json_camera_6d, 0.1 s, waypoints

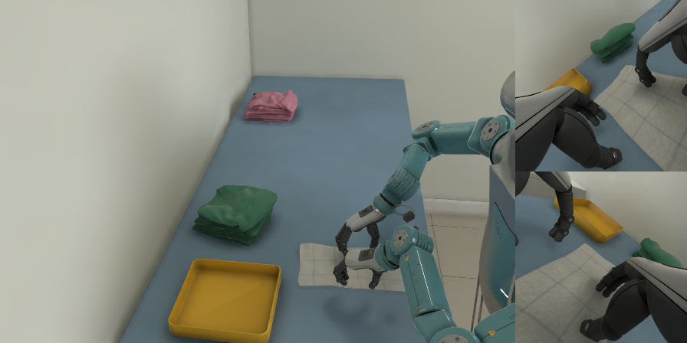R 275 220 1431, 0 93 38, -100 -1 1, 51, tips 15 14 124, 21 79 125, 4 80 125. L 251 273 1301, 5 74 67, 94 19 -29, 51, tips 15 -14 125, 21 -79 125, 4 -80 125. Base. Camera 966, -4 -86 -52
{"right": {"position": [0.275, 0.220, 1.431], "rotation": [-0.015, 0.379, -0.925, -1.000, -0.009, 0.013], "gripper": 0.051, "thumb": [0.015, 0.014, 0.124], "index": [0.021, 0.079, 0.125], "middle": [0.004, 0.080, 0.125]}, "left": {"position": [0.251, 0.273, 1.301], "rotation": [0.340, -0.640, 0.689, 0.939, 0.190, -0.287], "gripper": 0.051, "thumb": [0.015, -0.014, 0.125], "index": [0.021, -0.079, 0.125], "middle": [0.004, -0.080, 0.125]}, "base": [0.000, 0.000, 0.000]}

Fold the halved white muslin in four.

{"right": {"position": [0.273, 0.217, 1.433], "rotation": [-0.015, 0.379, -0.925, -1.000, -0.009, 0.013], "gripper": 0.051, "thumb": [0.015, 0.014, 0.124], "index": [0.021, 0.079, 0.125], "middle": [0.004, 0.080, 0.125]}, "left": {"position": [0.257, 0.263, 1.322], "rotation": [0.326, -0.651, 0.686, 0.944, 0.178, -0.279], "gripper": 0.050, "thumb": [0.015, -0.014, 0.125], "index": [0.021, -0.080, 0.125], "middle": [0.004, -0.080, 0.125]}, "base": [0.000, 0.001, 0.000]}
